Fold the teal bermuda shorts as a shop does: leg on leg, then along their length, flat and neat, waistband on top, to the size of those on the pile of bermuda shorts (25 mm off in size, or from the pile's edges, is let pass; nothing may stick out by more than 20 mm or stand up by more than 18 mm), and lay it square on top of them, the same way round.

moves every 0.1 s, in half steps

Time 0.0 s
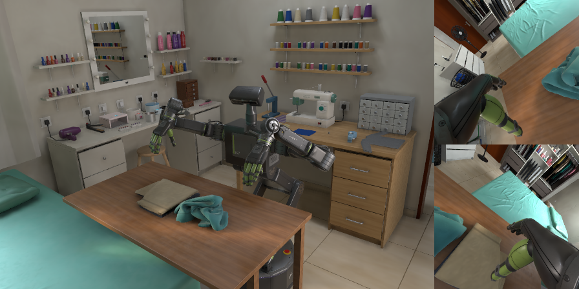C520 R430646647500600500438500422096t515488623i521606624m504606625r487607622l472604602e422634730 L531656573500600500563500578096t515512623i521394624m504394625r487393622l472396602e610650598

R500498502t500501500i500499500m500499500r500499500l500499500 L500498502t500499500i500501500m500501500r500501500l500501500
R502500498t500512501i500488501m500488500r500488500l500491505 Lt500489501i500512501m500512500r500512500l500509505
R505502490t500511501i500487501l500492504 L498500502i500513501l500508504
R508506479t500514501i500487501m500488500r500489500 L494502499t500485501i500513501m500512500r500512500
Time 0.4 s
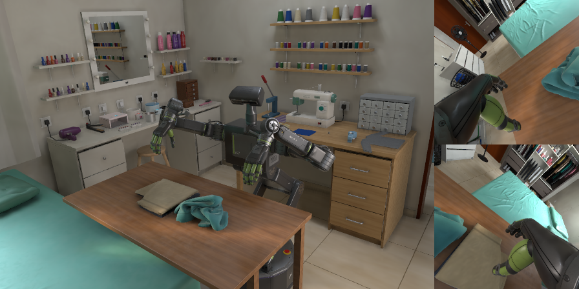C520 R431647646500600501438501422081t515498624i521593625m504596625r487596622l472596607e422634729 L530656573500600500563500578082t515502624i521406625m504405625r488404622l472404607e610650598

R511510467t500512500i500489500m500488500r500489500l501490504 L492504497t500487500i500511500m500512500r500512500l501510504
R515516453t500507501i500497500m500498500r500493500l500495502 L488506497t500493501i500503500m500502500r500507500l500505502
R518522443t501522499i500489500m500494500r500493500l500495501 L486508497t501478499i500512500m500506500r500506500l500505501
R520530438t500507500i500497500m500498500 L484510494t500493500i500503500m500502500
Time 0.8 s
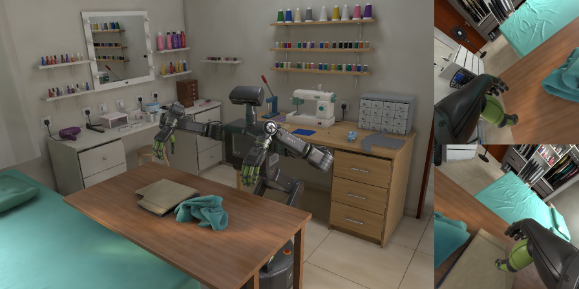C520 R434651635500600501438501422055t515515625i521583626m504588625r488586622l473588609e424634721 L528658572500600500563500578055t516484625i521417626m504412625r488413622l473412609e608650598

R521532436t501522497i500488499m500492499 L482510494t501478497i500511499m500508499
R520536438t500491500i500503500m500498500 L482510496t499509500i500497500m500502500
R520538440i500504500m500499500 L482510496i500496500m500501500
R518542443 L482510494
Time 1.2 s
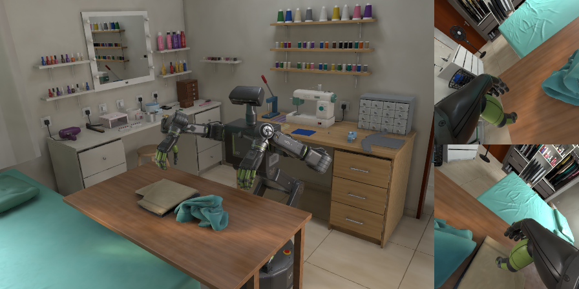C520 R438658623500600501438501422053t516515625i521582626m504584625r488585622l473587609e428636710 L524661570500600500563500578053t515485625i521418626m504416625r488414622l473413609e605651597

R517544447 L482510494
R517544449 L480512496
R515546451 L480512496
R513548455 L482510494
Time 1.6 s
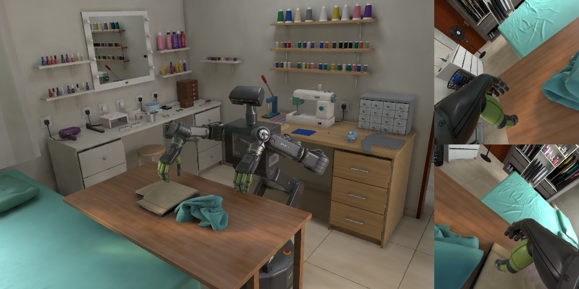C520 R443670610500600501438501422060t515509625i521585626m504584625r488585622l473587609e431640700 L520664568500600500563500578060t515490625i521416626m504416625r488414622l473413609e603652596

R512550457 L482508494
R512552461500496500500 L480510496
R512554461502488498500 L480512496
R509556467504482496500 L482510496
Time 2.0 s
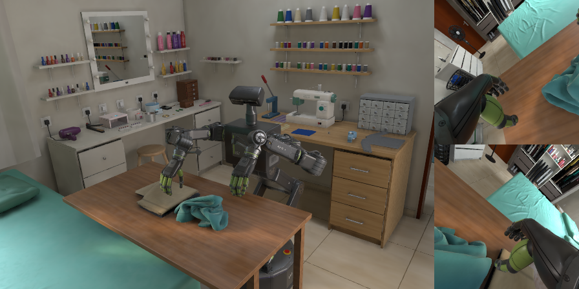C520 R445682600501600503442503418060t515509625i521585626m504584625r488585622l473587609e435645693 L516667566500600500563500578060t515490625i521416626m504416625r488414622l473413609e600653595

R509558471507480495500 L482510496
R506554477505482494500 L484508496
R504546480502486496500 L488506497
R503534488502490498500 L492502499
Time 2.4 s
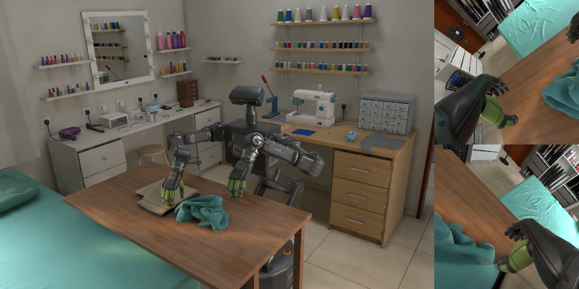C520 R447693595504600507453508412060t515509625i521585626m504584625r488585622l473587609e437651689 L513669565500600500563500578060t515490625i521416626m504416625r488414622l473413609e597654594

R503522494502494500500 L494500501
R502510498500496500500 L496500502
hold
hold
R500498502
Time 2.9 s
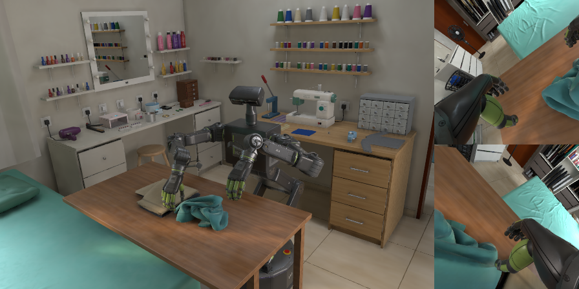C520 R447695594504600507455508411060t515509625i521585626m504584625r488585622l473587609e438653688 L512669565500600500563500578060t515490625i521416626m504416625r488414622l473413609e597654594

hold
L500496504
L499494506
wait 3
R500500502
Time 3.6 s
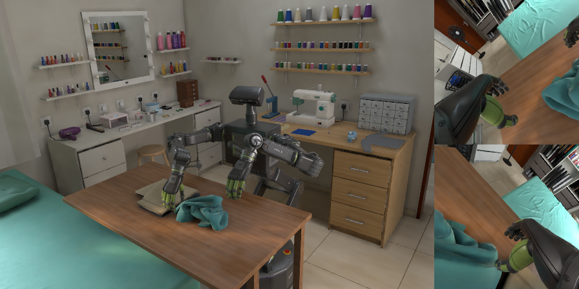C520 R447696594504600508455508411060t515509625i521585626m504584625r488585622l473587609e438653688 L512669565500600500563500578060t515490625i521416626m504416625r488414622l473413609e596654594

R500504502
R500510502
R500516502
R500522502
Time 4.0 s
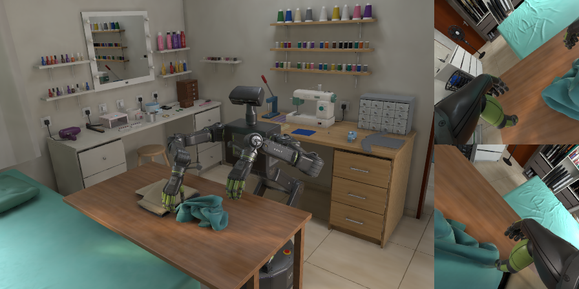C520 R447697594504600508455508411060t515509625i521585626m504584625r488585622l473587609e438654688 L512669565500600500563500578060t515490625i521416626m504416625r488414622l473413609e596654594

R498526502
R498528500
R498528500
R500526500
